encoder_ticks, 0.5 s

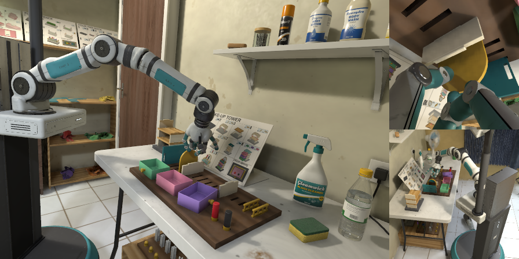R joints 7 57 60 26 75 -148, 726 30 869, -11 45 -89, -64 65 41, 23, tips 0 -15 147, -20 7 93, 13 18 147, -13 18 147, -98 -32 140. Torso joints 611. Base. Camera 730 -898 1153, -1 98 -20, 99 3 10
2125,2694,2726,2349,2907,367,23,0,-15,147,-20,7,93,13,18,147,-13,18,147,-98,-32,140,611,0,0,2048

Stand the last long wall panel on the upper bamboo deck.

2110,2743,2696,2351,2893,367,23,0,-15,146,-20,7,93,13,18,147,-13,18,147,-98,-32,140,611,0,0,2048
